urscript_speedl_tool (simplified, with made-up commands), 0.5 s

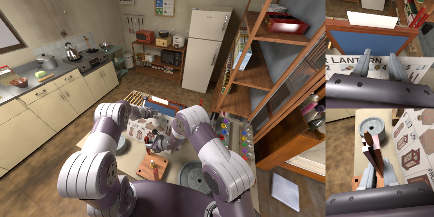R -93 707 375, -70 64 32, 42 0 91, 20. L -61 618 592, 44 59 68, 84 -1 -54, 42. Base. Camera 1670, 0 71 70, 100 0 0

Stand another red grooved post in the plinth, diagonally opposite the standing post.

right: speedl(in_tool([-0.023, 0.004, 0.014, 0.00, 0.00, 0.00]), a=5)
right: rq_move(214)
left: speedl(in_tool([0.000, 0.000, 0.000, 0.00, 0.00, 0.00]), a=5)
left: rq_move(141)
set_base([0.000, 0.000, 0.000])
